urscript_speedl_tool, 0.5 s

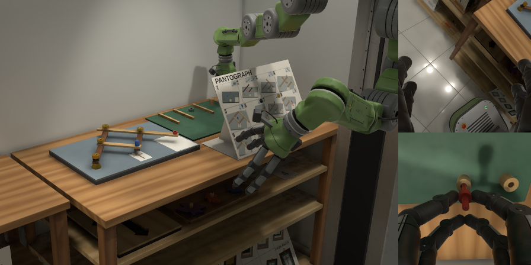R 135 740 2271, 6 100 5, -67 1 74, 13, tips 19 -14 146, 18 15 146, -18 6 147, -18 -7 147. L 120 544 1158, -62 73 29, 8 -31 95, 126, tips 18 74 147, 18 -74 147, -18 -74 147, -18 74 147. Base. Camera 809, 1 38 93, 100 -2 0

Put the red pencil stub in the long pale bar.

speedl(in_tool([-0.003, -0.002, -0.049, 0.00, 0.00, 0.00]), a=5) # right
rq_move(255) # right
set_thumb([0.000, 0.028, -0.015]) # right
set_index([0.000, -0.037, -0.025]) # right
set_middle([0.000, -0.036, -0.026]) # right
set_ring([0.000, 0.038, -0.024]) # right
speedl(in_tool([0.000, 0.000, 0.000, 0.00, 0.00, 0.00]), a=5) # left
rq_move(0) # left
set_thumb([0.000, 0.000, 0.000]) # left
set_index([0.000, 0.000, 0.000]) # left
set_middle([0.000, 0.000, 0.000]) # left
set_ring([0.000, 0.000, 0.000]) # left
set_base([0.000, 0.000, 0.000])
